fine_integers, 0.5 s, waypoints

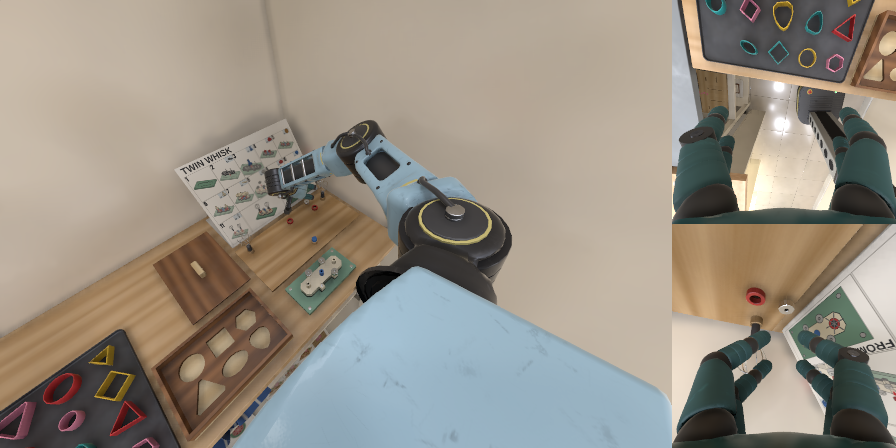R 556 -539 92, 18 -65 -74, 96 29 -1, 27, tips 19 -21 131, 19 22 131, -19 22 131, -19 -22 131. L 327 363 289, 0 0 -100, 0 -100 0, 112, tips 19 66 131, 19 -66 131, -19 -66 131, -19 66 131. Base. Head -56 51. Camera 96 -64 688, 35 -53 -77, -83 -56 0
55586,-53898,9205,14815,19998,-5922,2719,1900,-2132,13079,1857,2207,13145,-1857,2168,13085,-1857,-2182,13132,32731,36308,28867,31400,-10,-24,11170,1856,6609,13105,1857,-6610,13103,-1857,-6609,13104,-1857,6612,13102,0,0,0,-9816,8816

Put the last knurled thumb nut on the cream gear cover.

56706,-56022,3693,13687,20204,-5523,2730,1883,-2220,13069,1857,2193,13140,-1857,2199,13078,-1857,-2121,13122,32763,36307,28852,31404,-12,-13,11170,1856,6609,13105,1857,-6610,13103,-1857,-6609,13104,-1857,6611,13103,-4,-7,0,-9811,8815
